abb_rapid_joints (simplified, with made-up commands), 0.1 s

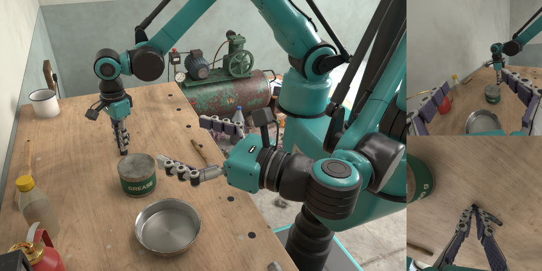R joints 7 44 132 0 90 150, 617 -246 39, 0 0 -100, 39 -92 0, 10. L joints 23 19 152 86 75 94, 532 120 291, 61 -79 -7, -79 -62 5, 116. Torso joints 197. Camera 649 543 619, -28 -76 -59, -94 35 1
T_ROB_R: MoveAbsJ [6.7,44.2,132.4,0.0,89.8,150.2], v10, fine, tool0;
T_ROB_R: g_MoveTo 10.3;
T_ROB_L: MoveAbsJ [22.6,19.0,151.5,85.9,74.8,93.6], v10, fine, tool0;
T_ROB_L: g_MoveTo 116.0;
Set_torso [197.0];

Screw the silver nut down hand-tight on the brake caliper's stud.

T_ROB_R: MoveAbsJ [6.7,44.3,132.5,0.0,89.9,150.2], v10, fine, tool0;
T_ROB_R: g_MoveTo 25.3;
